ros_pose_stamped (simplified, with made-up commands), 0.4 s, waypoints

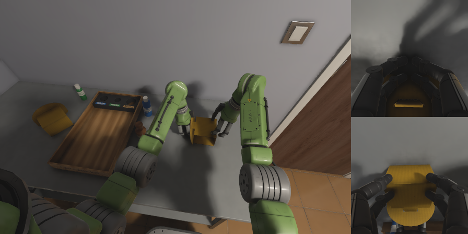R 576 -114 82, 1 28 -96, -100 3 0, 60, tips 18 -38 147, 18 38 147, -18 38 146, -18 -38 147. L 579 17 20, -1 -23 -97, 100 -3 0, 6, tips 18 11 146, 18 -11 146, -18 -11 146, -18 11 146. Base. Camera 111 11 672, 64 9 -76, 14 -99 0
right_pose: {position: {x: 0.5761, y: -0.1142, z: 0.0818}, orientation: {x: -0.691, y: 0.710, z: 0.097, w: 0.101}}
right_gripper: {position: 0.0602}
right_thumb: {thumb_x: 0.0184, thumb_y: -0.0382, thumb_z: 0.1466}
right_index: {index_x: 0.0184, index_y: 0.0381, index_z: 0.1466}
right_middle: {middle_x: -0.0184, middle_y: 0.0382, middle_z: 0.1464}
right_ring: {ring_x: -0.0184, ring_y: -0.0383, ring_z: 0.1465}
left_pose: {position: {x: 0.5787, y: 0.0166, z: 0.0202}, orientation: {x: 0.712, y: 0.692, z: -0.086, w: 0.081}}
left_gripper: {position: 0.0061}
left_thumb: {thumb_x: 0.0180, thumb_y: 0.0113, thumb_z: 0.1462}
left_index: {index_x: 0.0184, index_y: -0.0108, index_z: 0.1464}
left_middle: {middle_x: -0.0184, middle_y: -0.0115, middle_z: 0.1465}
left_ring: {ring_x: -0.0184, ring_y: 0.0112, ring_z: 0.1465}
base: {forward: 0.0000, left: 0.0000, turn_left: 0.000}

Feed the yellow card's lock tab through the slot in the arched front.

right_pose: {position: {x: 0.5773, y: -0.0984, z: 0.0791}, orientation: {x: -0.691, y: 0.709, z: 0.101, w: 0.103}}
right_gripper: {position: 0.0601}
right_thumb: {thumb_x: 0.0184, thumb_y: -0.0384, thumb_z: 0.1468}
right_index: {index_x: 0.0184, index_y: 0.0377, index_z: 0.1467}
right_middle: {middle_x: -0.0184, middle_y: 0.0388, middle_z: 0.1465}
right_ring: {ring_x: -0.0184, ring_y: -0.0381, ring_z: 0.1471}
left_pose: {position: {x: 0.5783, y: 0.0183, z: 0.0211}, orientation: {x: 0.710, y: 0.691, z: -0.100, w: 0.096}}
left_gripper: {position: 0.0064}
left_thumb: {thumb_x: 0.0181, thumb_y: 0.0114, thumb_z: 0.1463}
left_index: {index_x: 0.0184, index_y: -0.0110, index_z: 0.1465}
left_middle: {middle_x: -0.0184, middle_y: -0.0110, middle_z: 0.1466}
left_ring: {ring_x: -0.0184, ring_y: 0.0110, ring_z: 0.1467}
base: {forward: 0.0000, left: 0.0001, turn_left: 0.000}
